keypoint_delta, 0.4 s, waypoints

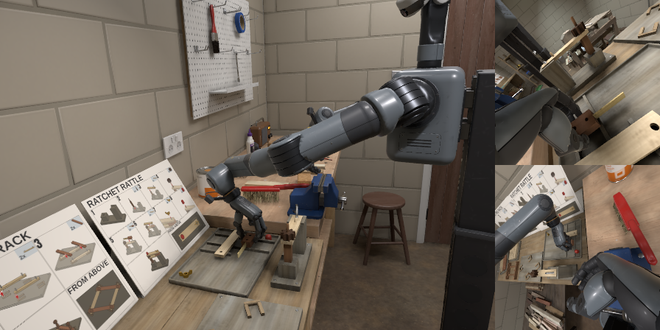R 223 328 1123, 12 29 -95, -67 73 14, 23, tips 17 27 123, 25 67 125, 6 67 124, -14 67 121. L -22 542 1009, 0 100 -1, -93 0 36, 30, tips 17 -23 124, 26 -71 124, 6 -70 125, -13 -40 66. Base. Camera 538, -1 28 96, 100 5 0

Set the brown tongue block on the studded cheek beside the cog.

R500500500503497499497503501t500501500i500500500m500500500r500501500 L500500500516500494484500506t501482495i499508498m500509497r500500498 B500500500
